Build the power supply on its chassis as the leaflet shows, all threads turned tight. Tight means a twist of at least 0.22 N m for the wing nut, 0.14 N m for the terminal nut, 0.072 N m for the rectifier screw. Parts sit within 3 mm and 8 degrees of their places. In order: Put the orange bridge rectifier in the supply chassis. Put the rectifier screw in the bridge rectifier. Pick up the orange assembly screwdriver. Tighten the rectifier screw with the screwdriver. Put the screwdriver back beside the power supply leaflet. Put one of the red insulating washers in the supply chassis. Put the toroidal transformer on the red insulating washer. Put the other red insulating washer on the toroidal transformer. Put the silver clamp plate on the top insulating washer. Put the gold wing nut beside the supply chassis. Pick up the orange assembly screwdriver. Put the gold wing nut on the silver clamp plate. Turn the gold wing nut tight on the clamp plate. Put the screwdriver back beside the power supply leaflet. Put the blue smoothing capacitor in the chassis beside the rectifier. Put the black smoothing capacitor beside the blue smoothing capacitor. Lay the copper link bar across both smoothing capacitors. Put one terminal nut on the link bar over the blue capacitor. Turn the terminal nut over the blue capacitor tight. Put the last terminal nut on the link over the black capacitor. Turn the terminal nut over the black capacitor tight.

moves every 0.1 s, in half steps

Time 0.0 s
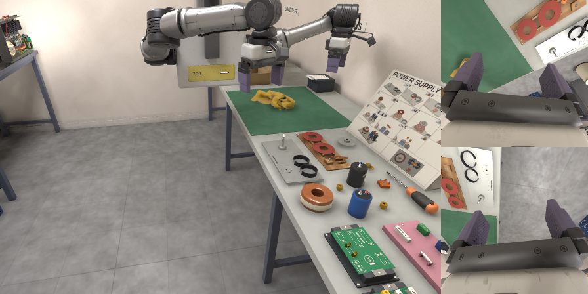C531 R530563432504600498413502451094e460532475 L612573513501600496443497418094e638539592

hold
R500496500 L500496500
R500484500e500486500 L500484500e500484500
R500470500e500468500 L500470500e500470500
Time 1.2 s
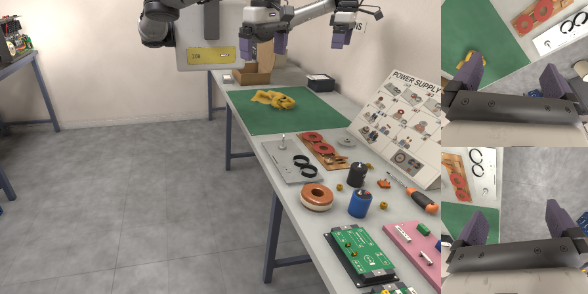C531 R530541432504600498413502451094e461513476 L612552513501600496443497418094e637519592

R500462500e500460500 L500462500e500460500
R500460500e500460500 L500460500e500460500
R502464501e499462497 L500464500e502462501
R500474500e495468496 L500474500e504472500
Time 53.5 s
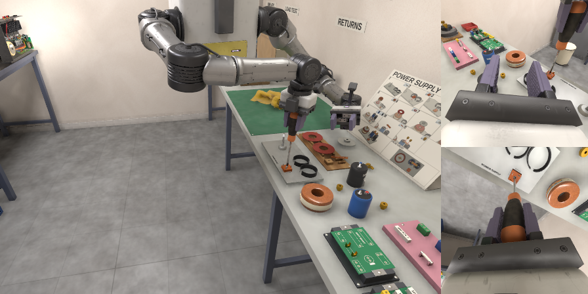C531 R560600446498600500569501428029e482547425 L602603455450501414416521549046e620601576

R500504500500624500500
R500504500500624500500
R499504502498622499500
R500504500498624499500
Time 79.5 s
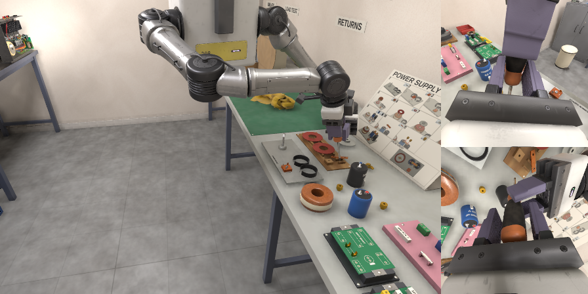C531 R590596437536591522541464584046e492556432 L592603438449500414415520550030e620604560

R459426479500504500500 L521500488507498499500
R440418472501510503500 L544502477518496500500
R412438465501522507500 L576510461536490499500
R390468462501536512500 L599524449549484499500
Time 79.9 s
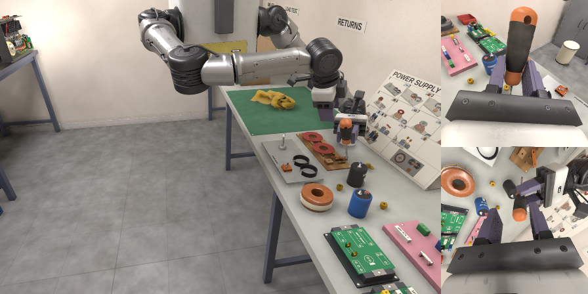C531 R578582432535591519548465580046e481548425 L600604434452512413414514549030e628595555

R385490463502544514500 L605530450556478498500
R394496468502546514500 L595534458556474498500
R397498469500550513500 L594536460559470497500
R386500464500560513500e401492485 L604542458563464497500
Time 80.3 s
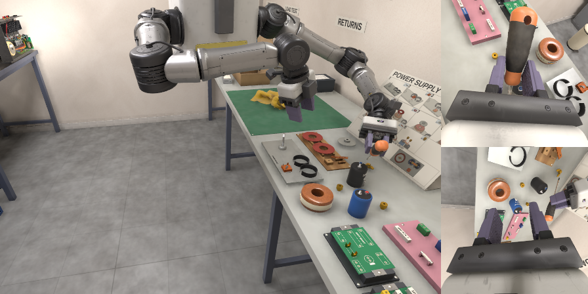C531 R556580425532594509574470560046e460545419 L621611424467547418407498536030e640573542

R376498459500568513500e394494490 L611550453567458494500
R369500458499576513500e387488496 L611560453566452491500
R369500458496578509500e388488503 L600572456560452490500
R369500458495580506500e389492510 L580588467551458491500
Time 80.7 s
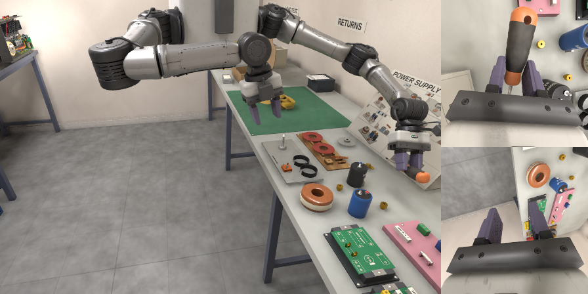C531 R530580417525597493596477515046e437543418 L644623415493580441400494503030e636567521

R369500458495580502500e388494518 L554592479539468492500
R369500458492578498500 L525578490523480493500
R368502460491574496500 L505556498511490496500
R372502462492570494500 L497540501
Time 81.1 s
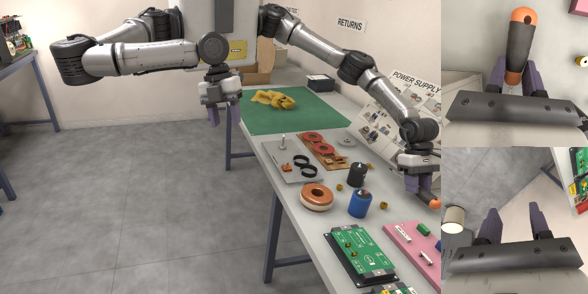C531 R503580409517596476590475463046e414542423 L651638412506590457401500486030e627570506

R372502462490566493500 L497526501
R373502460488560492500 L496514498
R384504465491548491500 L496504498500500500500
R409506473494534493500
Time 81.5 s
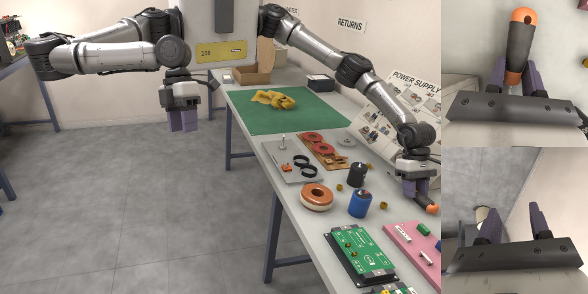C531 R477580401510593464565467432046e393543434 L651642412506590458401500485030e625572505

R432506479495522496500
R456510486496514498500
R471508491496508498500
R486506496498504499500
